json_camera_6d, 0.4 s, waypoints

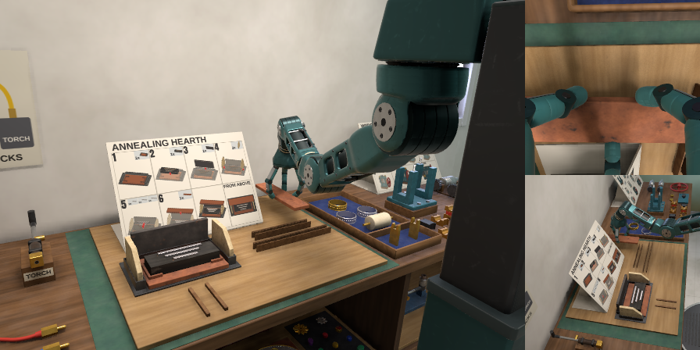R 75 58 1286, -3 95 30, 1 30 -95, 64, tips 0 -37 151, 30 17 151, -42 24 153. Base. Camera 1320, 3 -95 -30
{"arm": {"position": [0.075, 0.058, 1.286], "rotation": [1.000, 0.027, 0.016, 0.007, 0.299, -0.954], "gripper": 0.064, "thumb": [0.000, -0.037, 0.151], "index": [0.030, 0.017, 0.151], "middle": [-0.042, 0.024, 0.153]}, "base": [0.000, 0.000, 0.000]}

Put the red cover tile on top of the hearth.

{"arm": {"position": [0.097, -0.060, 1.178], "rotation": [0.999, 0.037, 0.010, -0.001, 0.299, -0.954], "gripper": 0.049, "thumb": [0.000, -0.029, 0.148], "index": [0.013, 0.008, 0.144], "middle": [-0.015, 0.009, 0.145]}, "base": [0.000, 0.000, 0.000]}
